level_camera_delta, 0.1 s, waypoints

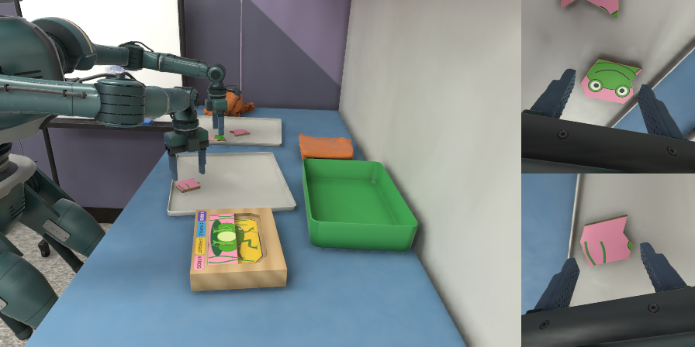R -189 448 974, 0 100 0, 81 0 58, 72. L -149 454 1392, 0 100 0, 35 0 -94, 74. Base. Camera 498, 1 42 91, 100 -3 0

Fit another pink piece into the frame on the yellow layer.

R502500499500500500500 L501500499500500501500 B503499499
